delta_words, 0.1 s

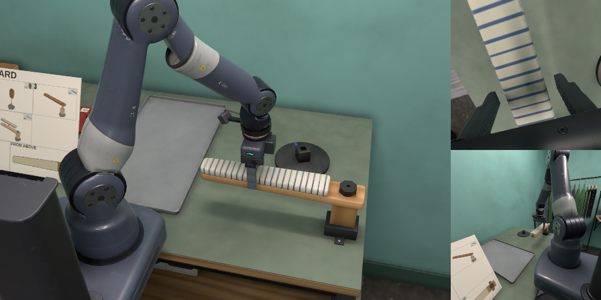R 54 857 935, 1 100 1, 26 -1 96, 77. Base. Camera 1008, -1 64 77, 100 2 0

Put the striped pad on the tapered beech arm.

R up 11 tipaway 0 B500500500
